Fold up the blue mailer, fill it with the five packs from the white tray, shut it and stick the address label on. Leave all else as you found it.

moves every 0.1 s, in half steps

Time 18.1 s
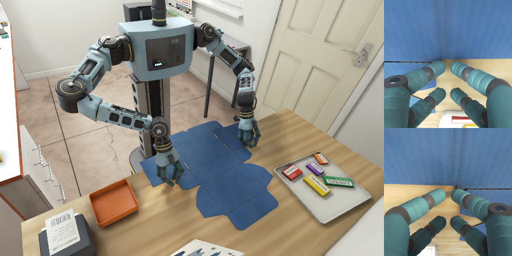C541 R491677372523591464584500554005t519490631i519511632m481510631r481490631e406604402 L578678427523590464584500554004t519510631i519489631m481490631r481511631e577630523

R516442551480502487500
R522466594467500481500i500499500 Li500499501
R525490629457500474500t499500500i500498499
R528500647453500469500e533552505
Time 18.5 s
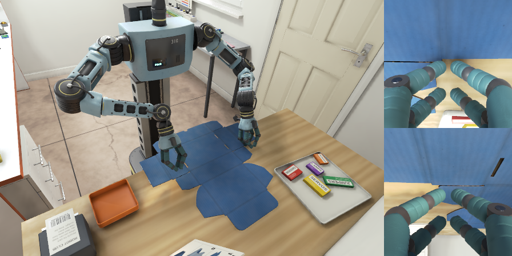C541 R494671387531579448585502553005t519490631i519511632m481510631r481490631e405605402 L578678427523590464584500554004t519510631i519490632m481490631r481511631e577630523

R527504656453500467500 Lt500501500e504496498
R524504660453500467500 L501502503
R518502662457500467500 L503480499i500498500
R511500662460500469500 L500456493503500502500t500507500i500492500m500495500r500505500
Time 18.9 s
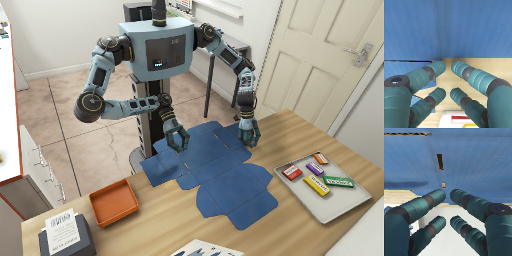C541 R498671412543556430585501553004t518490631i519510631m481510631r481490631e415618404 L578677427523591464584500554006t519511631i519489632m481490631r481511631e578629523

R497500661463500473500 L475444484508502505500t500517500i500481499m500483500r500517500
R485504658466500475500e570616582 L442452479515502510500t500526500i500473499m500473500r500527500
R470508655473500480500e525630607 L405470473525500514500
R457512649478500483500e477634631 L379484469531500518500i500486499
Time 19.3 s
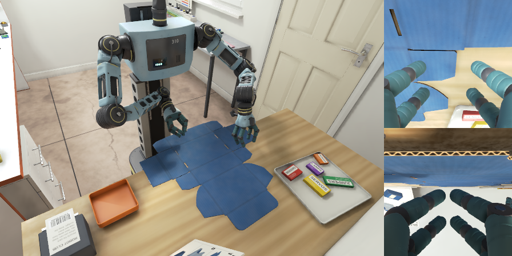C541 R496671438550537421585500553004t518490631i519510631m481510631r481490631e428637416 L568670423517595473584500554054t519536632i519465631m481467632r481534632e576628514

R452524636483500489500e454614632 L363494468536500521500m500493499
R453542615487500491500e449586622 L361498468538500522500i500498500
R468572582e445560602 L370506472535500520500
R484598547497500498500e440542588 L388518477528500519500
